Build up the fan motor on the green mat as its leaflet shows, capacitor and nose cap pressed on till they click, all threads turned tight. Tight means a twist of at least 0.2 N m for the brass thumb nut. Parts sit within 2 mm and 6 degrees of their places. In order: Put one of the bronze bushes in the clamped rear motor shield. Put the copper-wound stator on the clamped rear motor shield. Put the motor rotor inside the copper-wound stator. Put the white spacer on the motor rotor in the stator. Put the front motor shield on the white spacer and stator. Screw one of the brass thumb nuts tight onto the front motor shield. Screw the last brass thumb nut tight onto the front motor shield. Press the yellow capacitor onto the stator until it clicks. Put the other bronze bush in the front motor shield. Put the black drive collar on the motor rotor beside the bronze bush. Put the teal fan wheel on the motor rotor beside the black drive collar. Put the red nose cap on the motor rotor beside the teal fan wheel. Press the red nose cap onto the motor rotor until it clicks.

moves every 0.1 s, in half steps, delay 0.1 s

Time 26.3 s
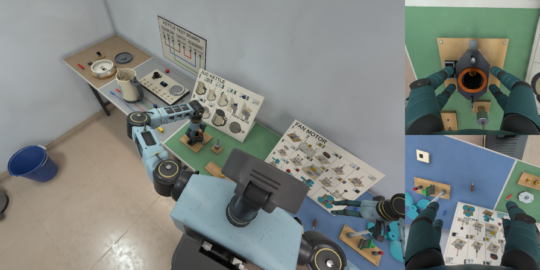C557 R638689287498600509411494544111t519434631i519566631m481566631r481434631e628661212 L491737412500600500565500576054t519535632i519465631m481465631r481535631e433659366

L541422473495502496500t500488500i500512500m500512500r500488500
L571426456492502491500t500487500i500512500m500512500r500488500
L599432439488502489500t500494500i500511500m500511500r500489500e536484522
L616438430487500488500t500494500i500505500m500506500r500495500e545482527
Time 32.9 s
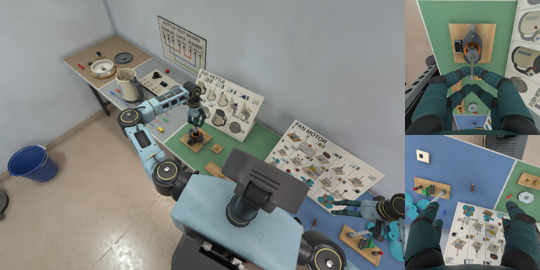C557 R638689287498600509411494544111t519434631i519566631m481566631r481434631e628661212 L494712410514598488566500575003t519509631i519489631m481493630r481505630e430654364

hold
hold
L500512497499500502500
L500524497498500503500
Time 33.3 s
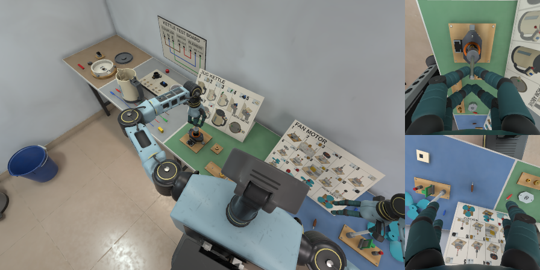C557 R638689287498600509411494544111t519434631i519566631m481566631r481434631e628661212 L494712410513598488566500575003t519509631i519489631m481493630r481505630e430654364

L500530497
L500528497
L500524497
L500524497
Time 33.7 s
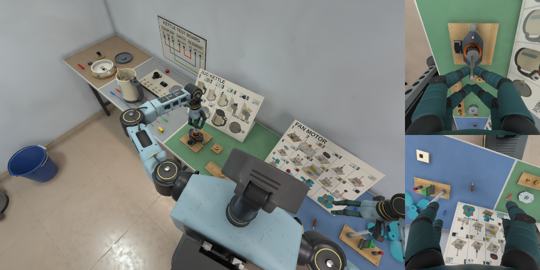C557 R638689287498600509411494544111t519434631i519566631m481566631r481434631e628661212 L494717409512598487566502575003t519509631i519489631m481493630r481505630e431656365

L498524499
L498524499
L498524499
L500522497502500501500
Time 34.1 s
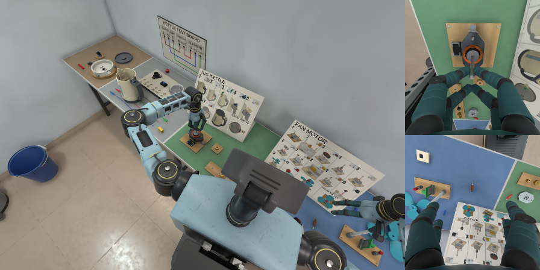C557 R638689287498600509411494544111t519434631i519566631m481566631r481434631e628661212 L494722410512598487566502575003t519509631i519489631m481493630r481505630e432657365

L500516497
hold
L498500499
hold
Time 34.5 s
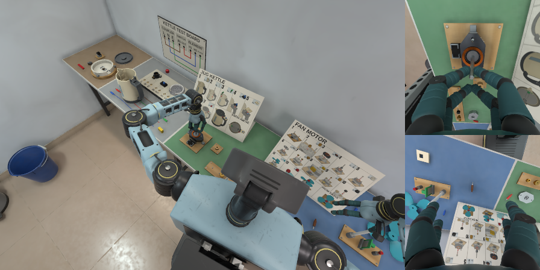C557 R638689287498600509411494544111t519434631i519566631m481566631r481434631e628661212 L494725409511599487566502575003t519509631i519489631m481493630r481505630e432658365

hold
Lt500497499i500506498m500505498r500495498
Lt500501500i500499500m500501500r500501500
Lt500502500i500498500m500498500r500502500
Lt500504500i500496500m500496500r500504500
Lt500507500i500493500m500493500r500509500
Lt500506500i500495500m500493500r500509500
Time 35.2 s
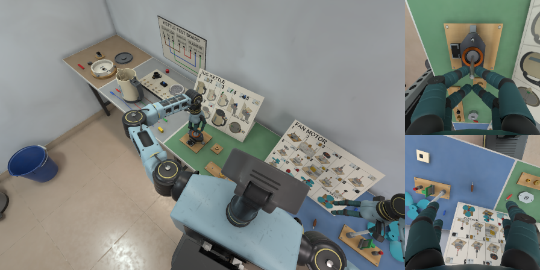C557 R638689287498600509411494544111t519434631i519566631m481566631r481434631e628661212 L494725409511599487566502575012t519513631i519485631m481489631r481509631e432658365

Lt500503500i500498500
Lm500497500
Lr500502500
hold
Lm500499500
hold
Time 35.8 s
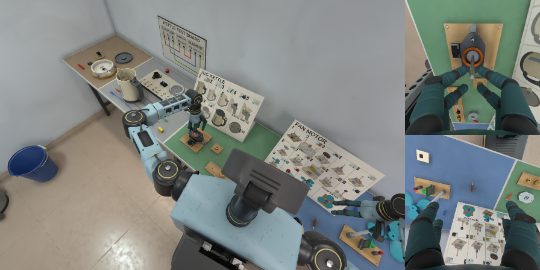C557 R638689287498600509411494544111t519434631i519566631m481566631r481434631e628661212 L494725409511599487566502575017t519516631i519483631m481484631r481517631e432658365

hold
L498472499t500504500i500497500m500496500r500504500
L500446497
L505434486r500503500
L515444474
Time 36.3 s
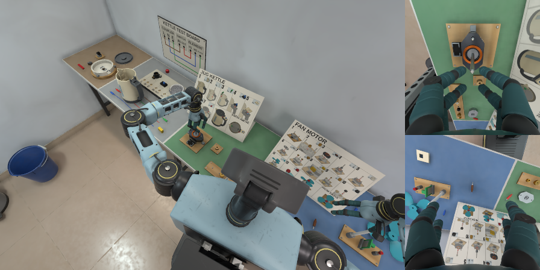C557 R638689287498600509411494544111t519434631i519566631m481566631r481434631e628661212 L494718409512599488566502575023t519520631i519481631m481480631r481520631e431656365

L535466444
L553486414502500501500
L569506389e505496504
L577520375502500501500
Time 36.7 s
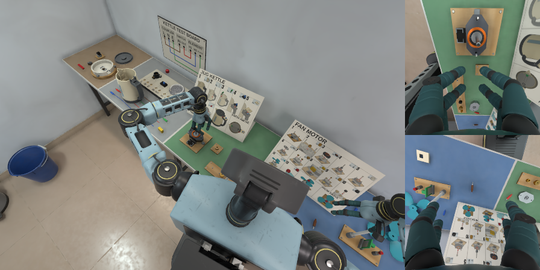C557 R638689287498600508411494544111t519434631i519566631m481566631r481434631e628661212 L503714396511599489566501575024t519520631i519480631m481480631r481520631e430655364

L582534369502500501500
L580542368502500501500
L579548369502500501500
L578554371502500501500
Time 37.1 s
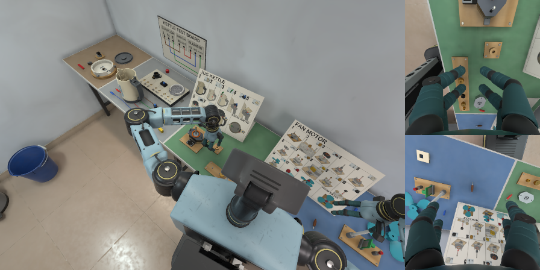C557 R638689287498600508411494544111t519434631i519566631m481566631r481434631e628660212 L517721374509599491566500575024t519520631i519480631m481480631r481520631e437657368

L578560374e585534534
L576566377500500500500e600538531
L570572388501500498500
L559574402501500498500
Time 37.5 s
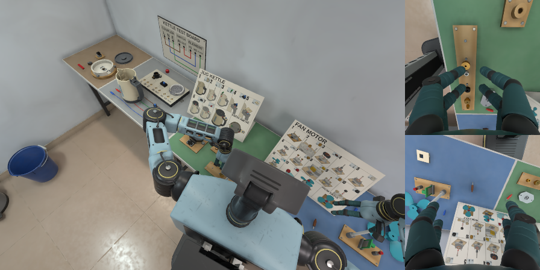C557 R638689287498600508411494544111t519434631i519566631m481566631r481434631e628661212 L531732353508599492566501575024t519520631i519480631m481480631r481520631e453664374

L540568430501500498500
L523556457
L509534479
L502516491
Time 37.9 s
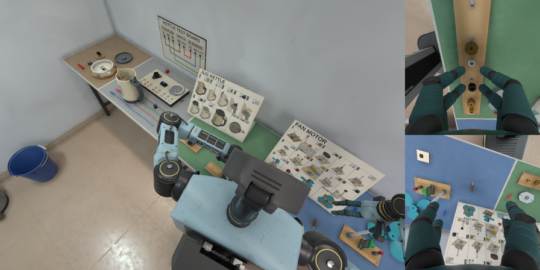C557 R638689287498600509411494544111t519434631i519566631m481566631r481434631e628661212 L537742344508599493566500575024t519520631i519480631m481480631r481520631e463671374

hold
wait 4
L497500500
hold
L496500499
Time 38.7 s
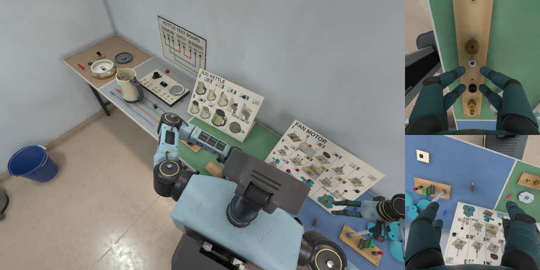C557 R638689287498600509411494544111t519434631i519566631m481566631r481434631e628661212 L537743344508599493566500575024t519520631i519480631m481480631r481520631e463671374

L496500499
hold
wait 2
L498514499502500501500
L498528499
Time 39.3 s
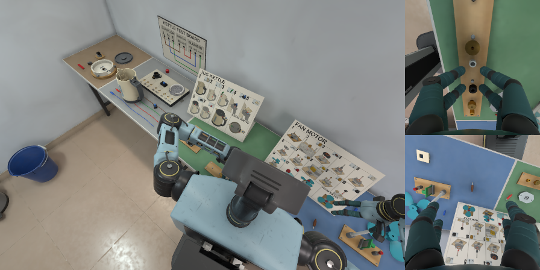C557 R638689287498600509411494544111t519434631i519566631m481566631r481434631e628661212 L537744344508599493566500575024t519520631i519480631m481480631r481520631e463671374

L498536499
L497530500
L497518500
hold
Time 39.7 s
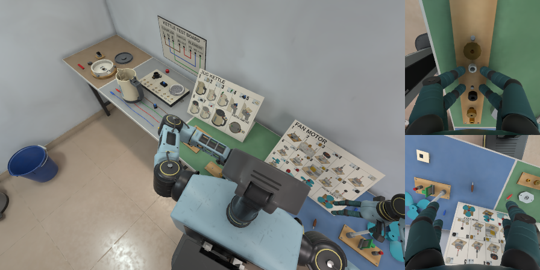C557 R638689287498600509411494544111t519434631i519566631m481566631r481434631e628661212 L537749344508599493566500575024t519520631i519480631m481480631r481520631e464674373

L498502499
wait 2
Lt500495500i500505500m500504500r500495500
hold
Lt500495500m500504500r500495500
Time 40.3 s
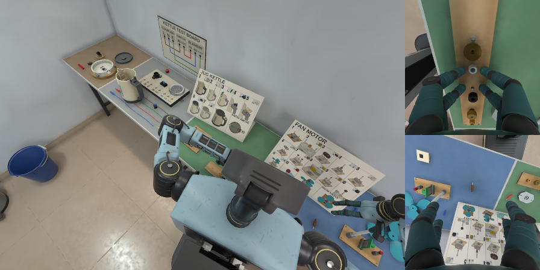C557 R638689287498600509411494544111t519434631i519566631m481566631r481434631e628661212 L537749344507600494566500575021t519518631i519481631m481481631r481518631e464674373

L499500502t500496500i500505500m500504500r500495500
Lt500497500m500504500
Lt500497499i500505499m500504499r500496499
Lt500496498i500507497m500506498r500494497
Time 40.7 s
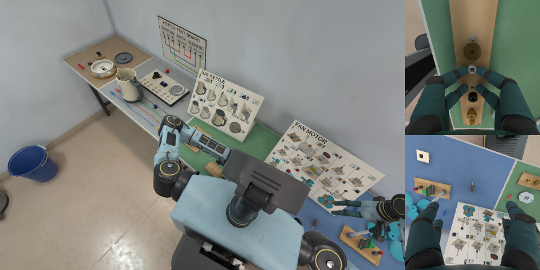C557 R638689287498600509411494544111t519434631i519566631m481566631r481434631e628661212 L537749344507600493566500575013t519514631i519485631m481486631r481513631e464674373

hold
Lt500496499i500507498m500504499r500495499
L498500499
Lr500499500
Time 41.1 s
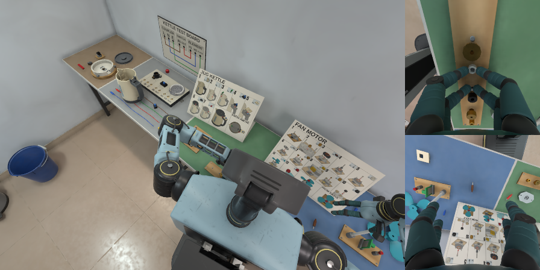C557 R638689287498600509411494544111t519434631i519566631m481566631r481434631e628661212 L537749344508599493566500575011t519513630i519486631m481491629r481507629e464674373

hold
hold
hold
L498470499
L495440504500502500500
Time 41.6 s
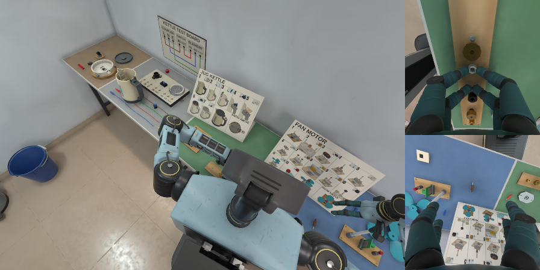C557 R638689287498600509411494544111t519434631i519566631m481566631r481434631e628661212 L537749344508600493566500575011t519513631i519486631m481491629r481507629e464673373

L480416523500512500500
L462410547500524500500e448442506
L441412578500536500500e421432498
L425416601500548500500
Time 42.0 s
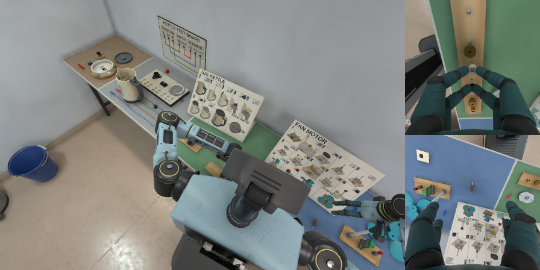C557 R638689287497600509411494544111t519434631i519566631m481566631r481434631e628661212 L533735349507599493572499569011t519513631i519486631m481491629r481507629e455664374

L413424617499554502500
L408432624499558502500
L406440627499560502500
L405446629500562503500
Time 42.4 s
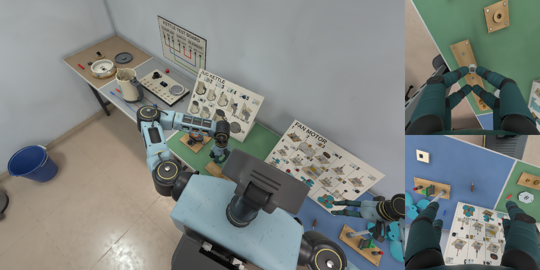C557 R638689287498600509411494544111t519434631i519566631m481566631r481434631e628661212 L518722369505599491590499543011t519513631i519486631m481491629r481507629e438656369

L404452630502562501500
L404458630502562501500
L404468626502560501500
L413478615502554501500
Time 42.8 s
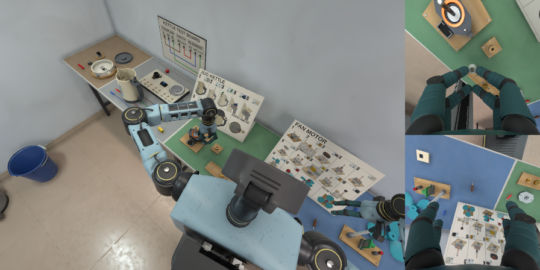C557 R638689287498600509411494544111t519434631i519566631m481566631r481434631e628661212 L502714392501599490600499506011t519513631i519486631m481491629r481507629e431653365

L432494589500542503500
L454508560502530501500
L474510531502516501500
L488506513
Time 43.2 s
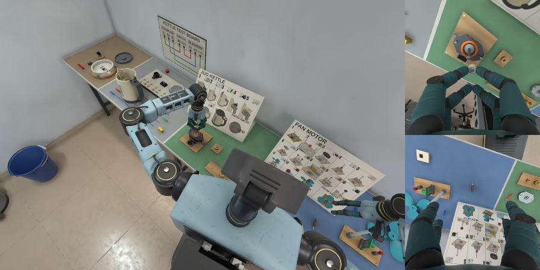C557 R638689287498600509411494544111t519434631i519566631m481566631r481434631e628661212 L491713407499599489598499482011t519513631i519486631m481491629r481507629e431654365

hold
hold
hold
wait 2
L500498497
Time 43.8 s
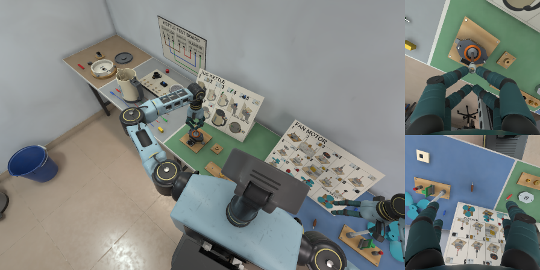C557 R638689287498600509411494544111t519434631i519566631m481566631r481434631e628661212 L490714408498599490598500481011t519513631i519486631m481491629r481507629e431654365

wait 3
L500512497501500506500
L501526496503500510500
L501532496e511498508
L500532497e506498505
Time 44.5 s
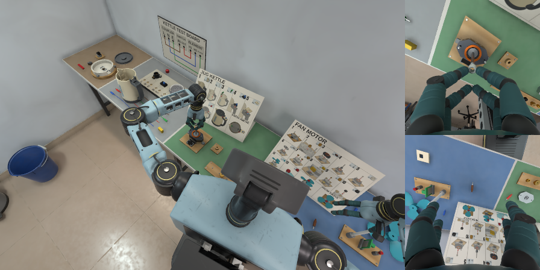C557 R638689287498600509411494544111t519434631i519566631m481566631r481434631e628661212 L490716407495599491598504481011t519513631i519486631m481491629r481507629e433654366

L498538499e506508502
L498554499e508518503
Re500498500 L498570499e509520504
L498578499
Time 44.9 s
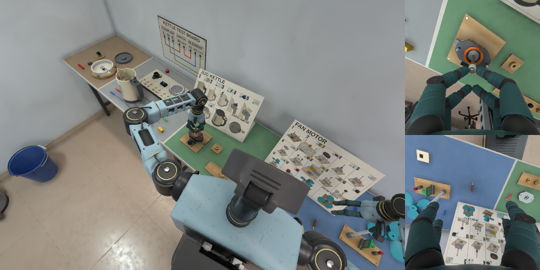C557 R638688287498600509411494544111t519434631i519566631m481566631r481434631e628660212 L490724407494599491598505481011t519513631i519486631m481491629r481507629e434656367

L498566499
L500548497
L498526499
hold
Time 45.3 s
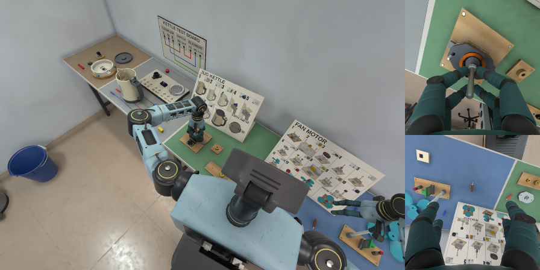C557 R638689287498600509411494544111t519434631i519566631m481566631r481434631e628661212 L490735407493599491598505481011t519513631i519486631m481491629r481507629e436659367

L498502499
hold
hold
Lt500498500i500504499
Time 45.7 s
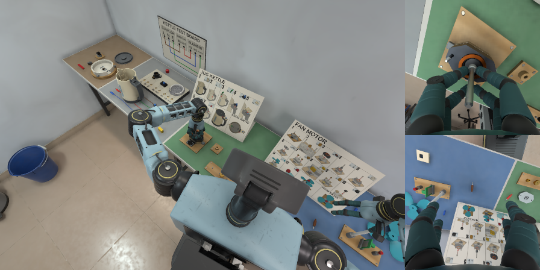C557 R638689287498600509411494544111t519434631i519566631m481566631r481434631e628661212 L490736407494599491598504481011t519513631i519486631m481491629r481507629e436659367

Lt500501500i500501500
Lt500502500i500498500m500498500r500502500
Lt500504499i500496499m500495500r500505500
Lt500504499i500495499m500495500r500505500
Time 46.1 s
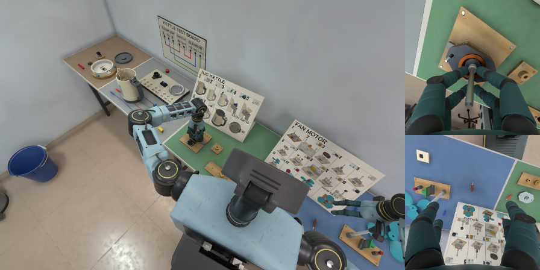C557 R638689287498600509411494544111t519434631i519566631m481566631r481434631e628661212 L490736407494599491598504481014t519515631i519485631m481491629r481508629e436659367

Lt500503500i500497500m500495501r500506501
Lm500495501r500506501
Lt500502501
hold
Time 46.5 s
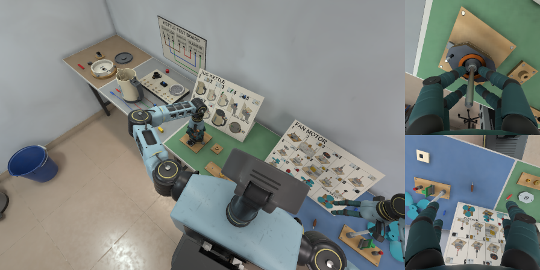C557 R638689287498600509411494544111t519434631i519566631m481566631r481434631e628661212 L490736407494599491598504481020t519517630i519481631m481485630r481514629e436659367

Lr500502501
Lt500502501
hold
Lt500503501
hold
L500482497t500516500i500488500m500487501r500512500
L500452497t500532499i500477500m500475501r500524501
L498418499t500530499i500475500m500474501r500526501
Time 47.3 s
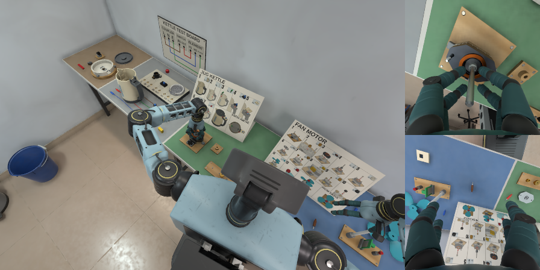C557 R638689287498600509411494544111t519434631i519566631m481566631r481434631e628661212 L490735407494599491598504481033t519526631i519476631m481478631r481522631e435658367

L498398499t500515499m500481500r500519500
L506402492499498502500t500502500
L519420482500494500500t500497500
L546448462500486500500
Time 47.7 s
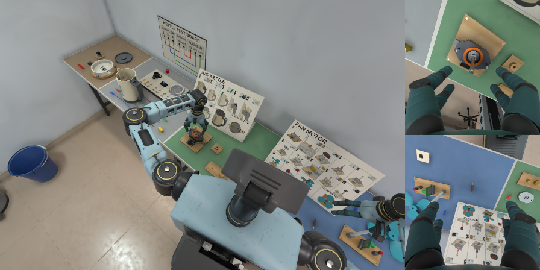C557 R638689287498600509411494544111t519434631i519566631m481566631r481434631e628661212 L491718407494599492598504481075t519547631i519456631m481456631r481544631e433654366

L577474435501476498500t500499500
L605494414501468498500e542496524
L620510398502462497500e555498530
L627520393504460498500
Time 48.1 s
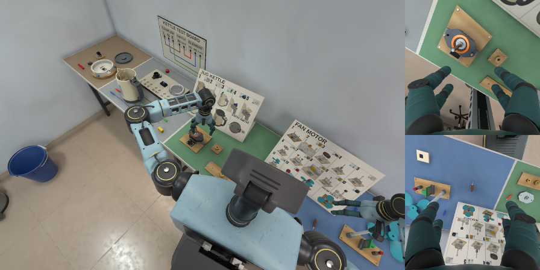C557 R638689287498600508411494544111t519434631i519566631m481566631r481434631e628661212 L505714396496600492600504496074t519545631i519455631m481455631r481545631e439653370

L629528390504458498500
L628532391504458498500
L628536391502460497500
L627542393504460495500
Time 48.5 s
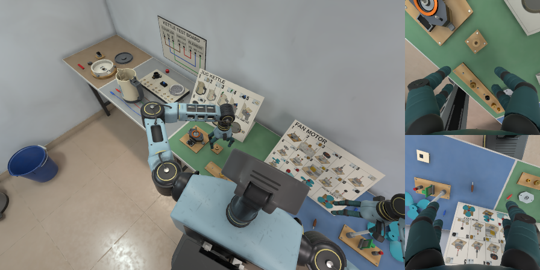C557 R638689287498600508411494544111t519434631i519566631m481566631r481434631e628661212 L528719377497600495598504522074t519545631i519455631m481455631r481545631e456656376

L628546391505460496500
L627550393505460496500
L624556393504460498500
L619560400504462498500
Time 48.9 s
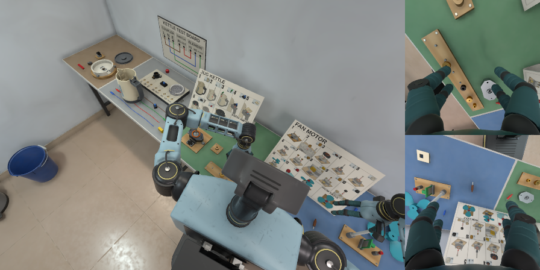C557 R638689287498600508411494544111t519434631i519566631m481566631r481434631e628661212 L551727359499600497589502545074t519545631i519455631m481455631r481545631e481662376

L609568407504466498500
L588568424504472498500
L558562446502480497500
L533544470
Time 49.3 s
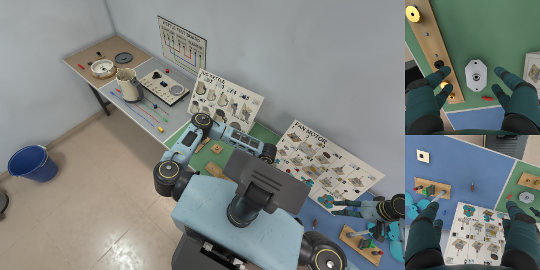C557 R638689287498600508411494544111t519434631i519566631m481566631r481434631e628661212 L570739344498600499579502562074t519545631i519455631m481455631r481545631e500669368

L512524487
hold
hold
L497500500501500498500
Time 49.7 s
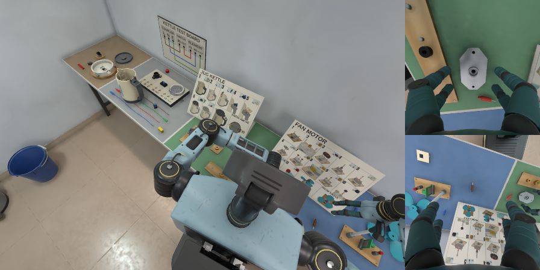C557 R638689287498600509411494544111t519434631i519566631m481566631r481434631e628661212 L572743341499600499577501564074t519545631i519455631m481455631r481545631e502671366

hold
hold
L498514503501498498500
L498528503
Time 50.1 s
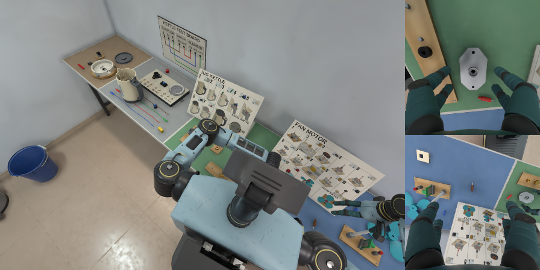C557 R638689287498600509411494544111t519434631i519566631m481566631r481434631e628661212 L572743341500600500577500564074t519545631i519455631m481455631r481545631e502671366

L498536503
L497534500
L497528500
L497524500
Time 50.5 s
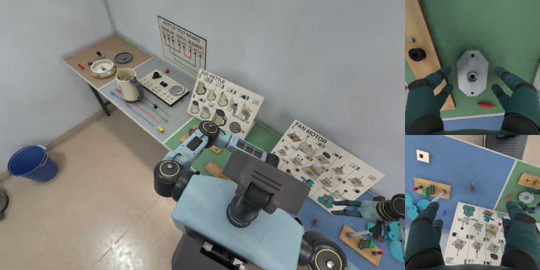C557 R638689287498600509411494544111t519434631i519566631m481566631r481434631e628661212 L572749342500600500576500565074t519545631i519455631m481455631r481545631e502674365

L497516500
hold
L498502499
hold
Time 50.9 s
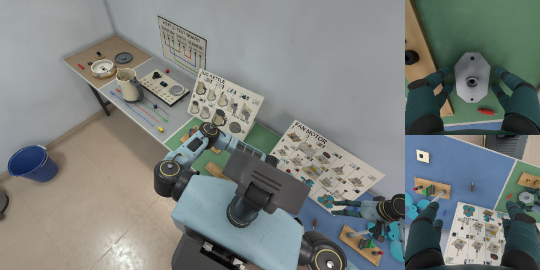C557 R638689287498600509411494544111t519434631i519566631m481566631r481434631e628661212 L572752342500600500576500565074t519545631i519455631m481455631r481545631e502675365

hold
Lt500493500i500505500m500506500r500494500
Lt500488500i500511500m500512500r500488500
Li500511500
Lt500491500i500514499m500514499r500486499
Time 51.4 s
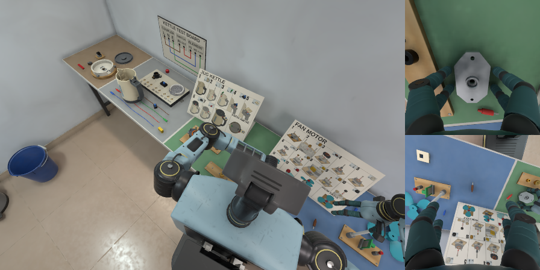C557 R638689287498600509411494544111t519434631i519566631m481566631r481434631e628661212 L573752342500600500576500565060t519537631i519461631m481462631r481538631e502675365

Lt500479496i500532492m500532492r500469492
Lt500469490i500545482m500546481r500455481
Lt500474492i500538486m500540485r500461485
Lt500480495i500531490m500532490r500469490
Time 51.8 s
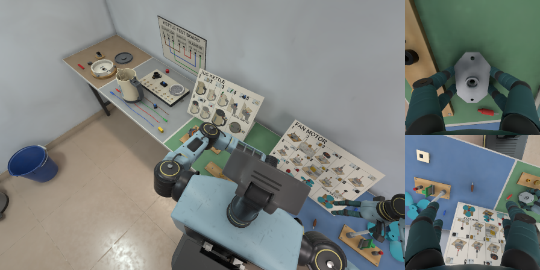C557 R638689287498600509411494544111t519434631i519566631m481566631r481434631e628661212 L573752342500600500576500565051t519533630i519466631m481466631r481533631e502675365

Lt500485497i500525494m500526493r500476494
Lt500488498i500520496m500521495r500481496
Lt500490499i500517497m500518497r500484497
Lt500491499i500516497m500517497r500485497
L497494500i500515497m500516497r500486497
L491472506i500514497
L481446515e480464523
L455424536500498500500i500515498r500485498e454454538
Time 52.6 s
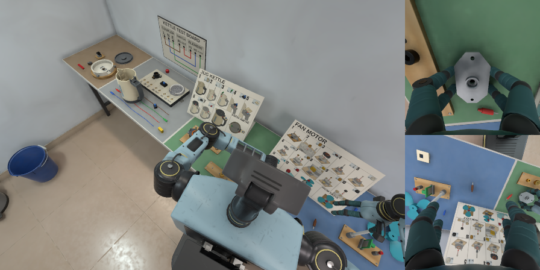C557 R638689287498600509411494544111t519434631i519566631m481566631r481434631e628661212 L572750343500600500576500565053t519534631i519465631m481465631r481534631e501673366

L428416558500496500500e424448547
L406418577500494500500
L392426589500494500500
L387434595499494502500
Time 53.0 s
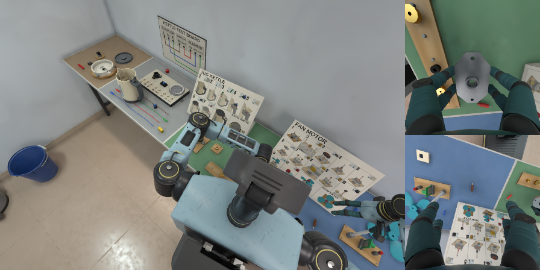C557 R638689287497600509411494544111t519434631i519566631m481566631r481434631e628661212 L560736353501600501575499567053t519534631i519465631m481465631r481534631e484664375

L383442597499494502500
L382446599500494503500
L382450599500494503500
L379454599500494503500
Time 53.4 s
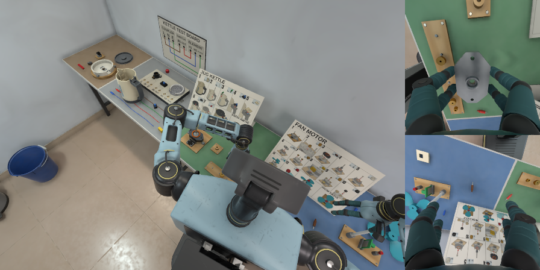C557 R638689287497600509411494544111t519434631i519566631m481566631r481434631e628661212 L539726370501600501572499569053t519534631i519465631m481465631r481534631e461658376

L378458601499492502500
L378462601499492502500
L378464604502492501500
L378468604502494501500e423478466
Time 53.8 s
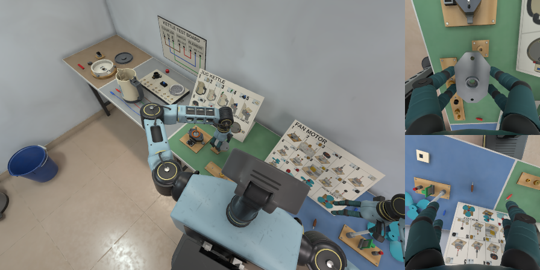C557 R638689287498600509411494544111t519434631i519566631m481566631r481434631e628661212 L519718388501600500569499572053t519534631i519465631m481465631r481534631e442655371

L378474601502494501500
L386482594500494503500
L400490582500494503500
L427504560
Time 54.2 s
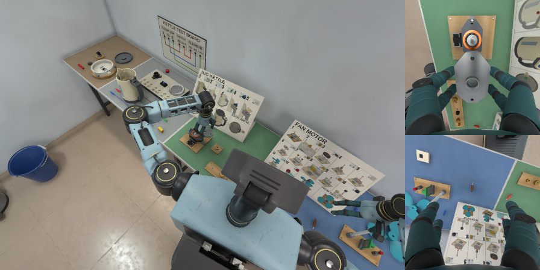C557 R638689287498600509411494544111t519434631i519566631m481566631r481434631e628661212 L498714405501600500566499575053t519534631i519465631m481465631r481534631e432653365

L454514538502498501500
L477512517
hold
L497500500
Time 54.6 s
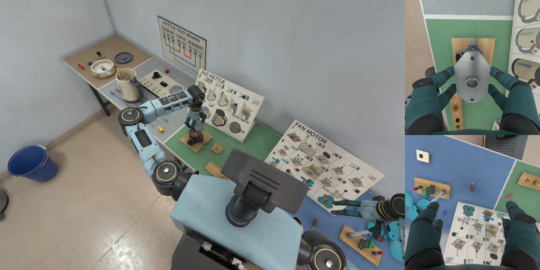C557 R638689287498600509411494544111t519434631i519566631m481566631r481434631e628661212 L490716412500600500565500576053t519534631i519465631m481465631r481534631e430653364

hold
hold
L501510498
L503522500
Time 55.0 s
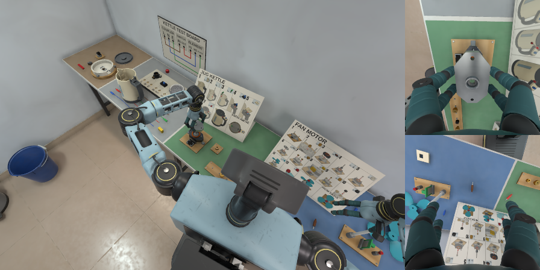C557 R638689287498600509411494544111t519434631i519566631m481566631r481434631e628661212 L490717412500600500565500576053t519534631i519465631m481465631r481534631e430653364

L503530500
L501534498
L501546498
L498560499
